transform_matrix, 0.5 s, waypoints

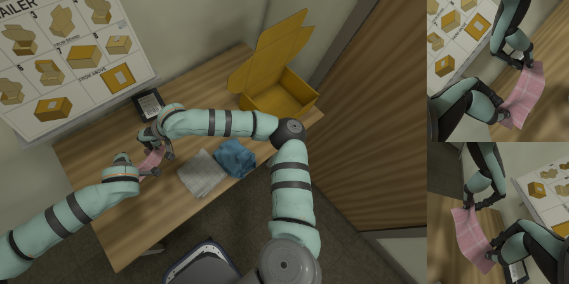R 532 -167 238, 0 0 -100, 76 65 0, 2, tips 15 26 105, 22 39 105, 3 41 105. L 502 -75 238, -1 0 -100, -100 5 1, 4, tips 14 -25 105, 17 -41 105, 4 -42 105. Base. Camera 196 -133 897, 32 -28 -91, -60 -80 3
right matrix: -0.648 0.762 -0.003 0.532 0.762 0.648 -0.004 -0.167 -0.001 -0.005 -1.000 0.238; gripper: 0.002; thumb: 0.015 0.026 0.105; index: 0.022 0.039 0.105; middle: 0.003 0.041 0.105
left matrix: -0.055 -0.998 -0.005 0.502 -0.999 0.055 0.005 -0.075 -0.004 0.006 -1.000 0.238; gripper: 0.004; thumb: 0.014 -0.025 0.105; index: 0.017 -0.041 0.105; middle: 0.004 -0.042 0.105
base: 0.000 0.000 0.000

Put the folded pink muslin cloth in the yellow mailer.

right matrix: -0.668 0.744 -0.004 0.551 0.744 0.668 -0.001 -0.170 0.002 -0.004 -1.000 0.251; gripper: 0.000; thumb: 0.015 0.045 0.098; index: 0.016 0.030 0.100; middle: 0.004 0.035 0.102
left matrix: -0.021 -1.000 0.002 0.518 -1.000 0.021 0.003 -0.079 -0.003 -0.002 -1.000 0.252; gripper: 0.000; thumb: 0.014 -0.044 0.098; index: 0.016 -0.028 0.099; middle: 0.004 -0.038 0.102
